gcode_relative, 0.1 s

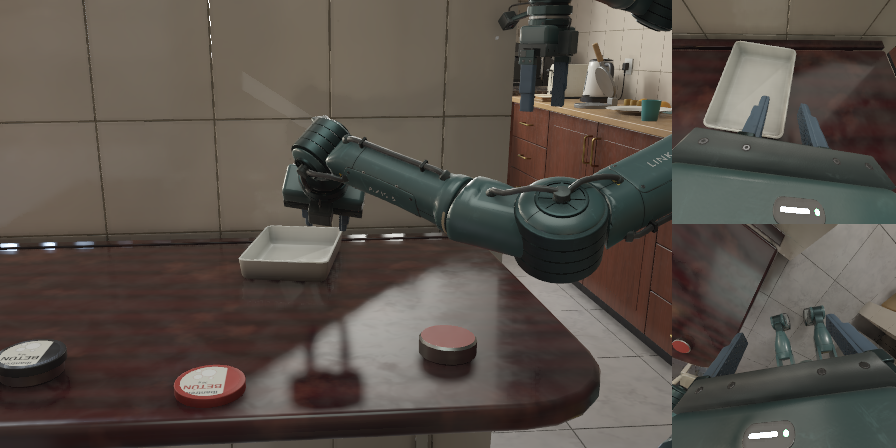R 415 36 1077, 0 0 -100, 0 -100 0, 110. L 593 380 913, 50 -59 -63, -82 -56 -13, 40. Camera -50 1094 1165, 64 -73 -26, -75 -66 -1

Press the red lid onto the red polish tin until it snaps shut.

T2 G91 G1 X0.3 Y-1.7 Z-12.6 A0.0 B0.0 C0.0 S35.4
